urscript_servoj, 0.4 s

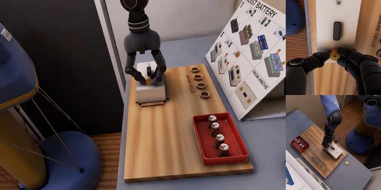R joints -12 118 10 126 -71 19 165, 531 -536 121, 1 0 -100, 86 -51 1, 16, tips 0 -20 176, 15 17 177, -15 20 178. Torso joints 538. Base. Camera 286 -1038 515, 30 71 -64, 86 -50 -15
servoj([-0.2046, 2.0517, 0.1704, 2.1949, -1.2363, 0.3320, 2.8746])
rq_move(228)
set_thumb([0.000, -0.020, 0.176])
set_index([0.015, 0.017, 0.177])
set_middle([-0.015, 0.020, 0.178])
set_torso([0.538])
set_base([0.000, 0.000, 0.0000])

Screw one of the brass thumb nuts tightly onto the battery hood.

servoj([-0.2047, 2.0519, 0.1693, 2.1951, -1.2368, 0.3318, 2.8720])
rq_move(205)
set_thumb([0.000, -0.027, 0.177])
set_index([0.015, 0.026, 0.178])
set_middle([-0.015, 0.025, 0.178])
